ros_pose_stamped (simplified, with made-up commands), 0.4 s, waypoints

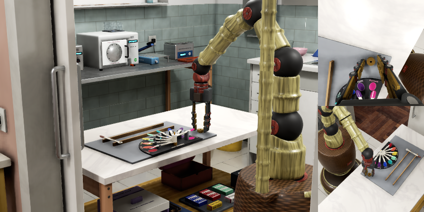R 528 -50 38, 0 1 -100, -91 -41 0, 43. Camera -992 1401 648, 76 -61 -24, -63 -78 -1
pose: {position: {x: 0.5279, y: -0.0500, z: 0.0375}, orientation: {x: -0.838, y: 0.545, z: 0.002, w: 0.002}}
gripper: {position: 0.0426}

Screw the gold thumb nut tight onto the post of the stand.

pose: {position: {x: 0.5280, y: -0.0501, z: 0.0310}, orientation: {x: -0.837, y: 0.547, z: 0.000, w: 0.003}}
gripper: {position: 0.0226}
